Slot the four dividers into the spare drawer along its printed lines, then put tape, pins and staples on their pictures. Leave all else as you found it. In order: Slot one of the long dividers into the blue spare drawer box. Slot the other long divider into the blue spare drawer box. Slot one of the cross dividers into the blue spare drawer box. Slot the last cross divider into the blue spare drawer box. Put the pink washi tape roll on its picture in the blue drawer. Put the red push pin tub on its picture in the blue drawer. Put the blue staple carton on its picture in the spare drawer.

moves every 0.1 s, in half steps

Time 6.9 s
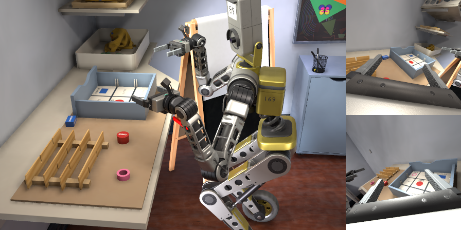C528 R484652691416507446447512584110e544718734 L472653581434507574575501567110e535716546

hold
R500496500 L500496500
R500486500e500486500 L500486500e500486500
R500472500e502472500 L500472500e502470502
R500458500e500458500 L500458500e500458500
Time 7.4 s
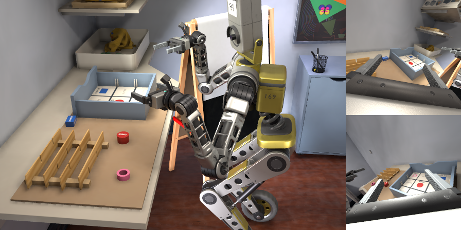C528 R484648691416507446447512584110e544715734 L472649581434507574575501567110e535713546

R500450500e494450501 L500450500e497452495
R500450500e494452501 L500450500e497452495
R500454500e496454501 L500452500e498454498
R500458500e500458500 L500456500e500458500
R500460500e502460500 L500460500e502460500
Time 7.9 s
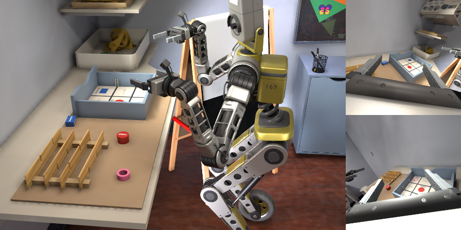C528 R484635691416507446447512584110e543702734 L472635581434507574575501567110e535700545

R500460500e502460500 L500462500e502462502
R500460500e500460500 L500460500e500460502
R500460500e500460500 L500460500e500460500
R500460500e500460500 L500460500e500460500
R500460500e500460500 L500460500e500460500
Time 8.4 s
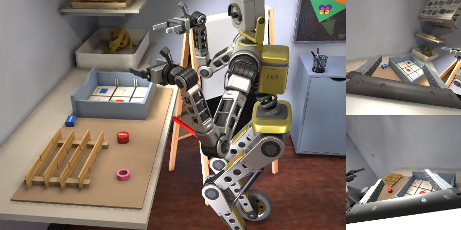C528 R484625691416507446447512584110e543691734 L472626581434507574575501567110e535689545

R500466500e504466499 L500466500e501466504
R500478500e511476498 L500478500e505476507
hold
hold
R500500500
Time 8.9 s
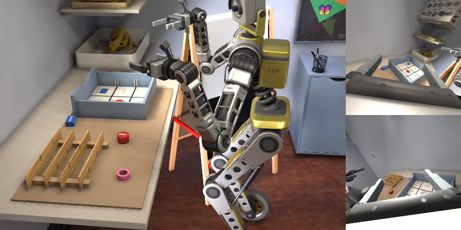C528 R484620691416507446447512584110e544686734 L472621581434507574575500567110e535684546

hold
hold
B500500501
B500500506
B500500515
B500500525
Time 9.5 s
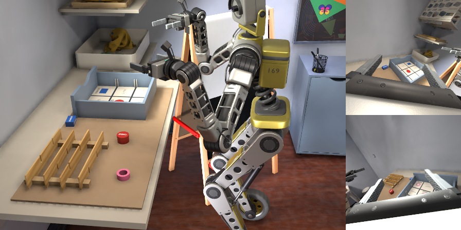C528 R483620689417507445445512583110e542686733 L473621579432507573573500568110e537684545

R500500498 L500500498 B500500534
B500500542
R500500498 L502500498 B500500550
B500500557
B500500564
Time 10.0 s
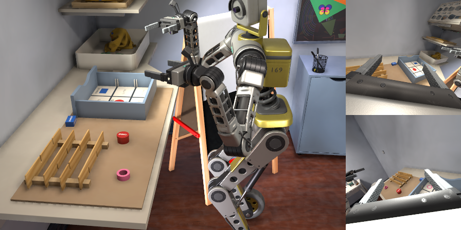C528 R478620673426507433434512574110e529686724 L485621563422507562563501578110e555684537

B500500569
R498500498 L500500498 B500500574
B500500577
B500500580
B500500581
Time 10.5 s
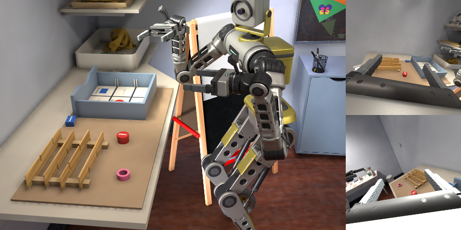C528 R475620637450507414415512551110e510686704 L515621535407507536536500593110e587684532

B500500581
B500500580
B500500578
B500500575
B500500571
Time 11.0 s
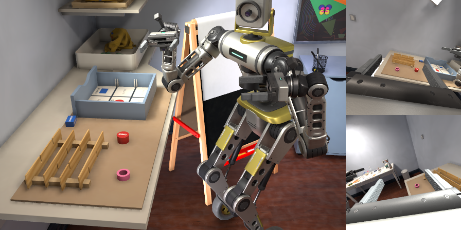C528 R483620604477507403403512523110e496686677 L551621518400507507507500600110e621684537

B500500566
R500498502 B500500559
B500500552
R500500502 L498500502 B500500544
B500500536
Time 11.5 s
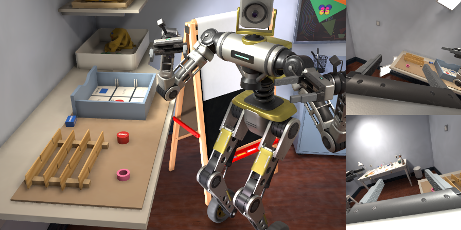C528 R495620583499507400401512502110e492686657 L580621513401507486486501599110e644684546

B500500528
L498500500 B500500518
R498500502 B500500509
hold
L498498500
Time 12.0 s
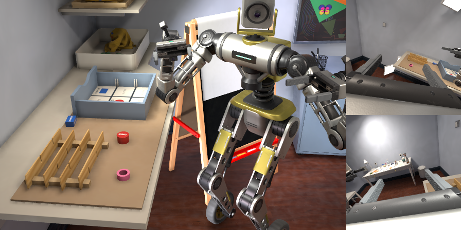C528 R498620577505507400401512496110e491686651 L588621512402507480480500598110e650684550

hold
L500500500
hold
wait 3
R502498498502498502500
R507498495505498505500e481482503
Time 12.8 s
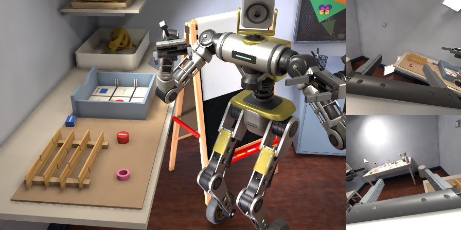C528 R499620577505507400401511496110e491685651 L587621512402507480480501598110e650684549

R509496493509498508500e468470507
R509496495513498510500e460458510
R509498495518498513500e456446511
R503500494522500516500e451434516
R494500499524502516500e448426524
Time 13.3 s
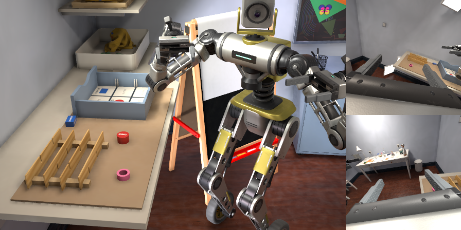C528 R501619575505522403400501495110e480673654 L587621512402507480480501598110e650684550

R483502505526508514500e448418532
R470502511526514514500e453410541
R454498521526520512500e460406548
R440496531527526508500e466404557
R428492543525530506500e477404565
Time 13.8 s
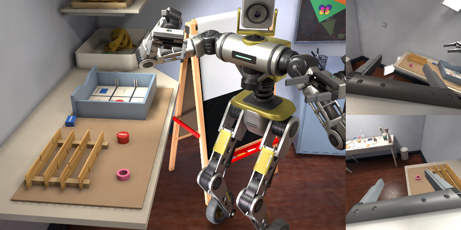C528 R489619581484547413401488512110e468649666 L587621512402507480480500598110e650684549

R420486554522536504500e487412571 Le500498500
R416480566518538499500e494420574 Le500502500
R417478574515540494500e502434577
R420474580509542491500e510440577
R426476583506540491500e515454573
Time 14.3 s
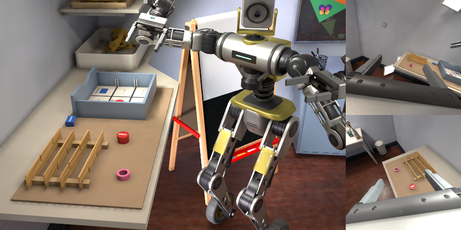C528 R467613600457559432412488545110e467628686 L587621512402507480480501598110e650684550

R436478583502536488500e517468568
R447480579500532488500e518476562
R456484570498528489500e518484552
R466488557498524489500e514492541
R477494545497518491500e511496530
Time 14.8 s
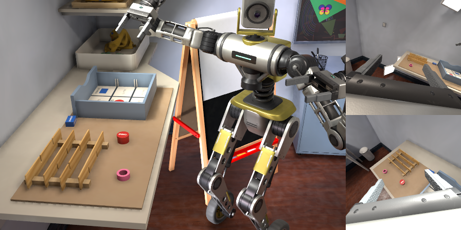C528 R454609619447564444426498567110e472622702 L587621512402507480480501598110e650684549

R485496530497512493500e509496522
R492498515
R497498504
R500500500
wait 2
B502500501
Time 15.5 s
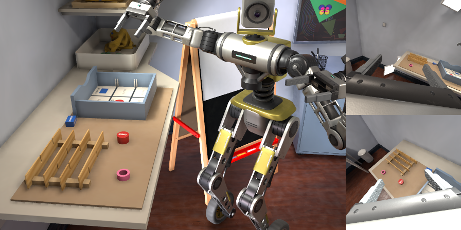C528 R453609622446564445428500570110e473622705 L587621512402507480480501598110e650684550

B510500504
B522500510
B535501516
B546501522
R499502496 B555501526
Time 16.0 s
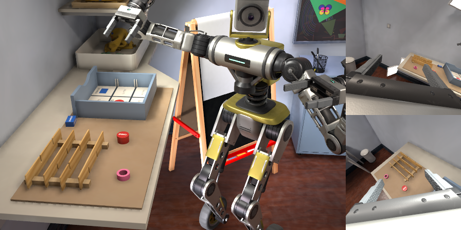C528 R445608606449564443425500567110e461622689 L584621502403507475475501597110e645684542

B561501528
L500500498 B563502529
B563502529
R502498500 L502500500 B559502528
B553501525
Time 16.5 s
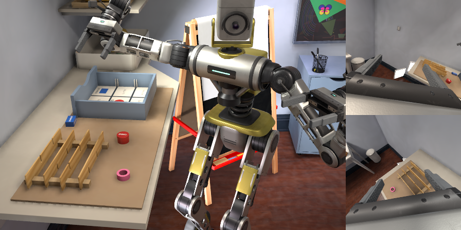C528 R427609561456564437418500557110e435622650 L577621475407507464464500593110e634684524

B545501521
B535500516
L500500502 B523500511
R501498504 B510500505
hold
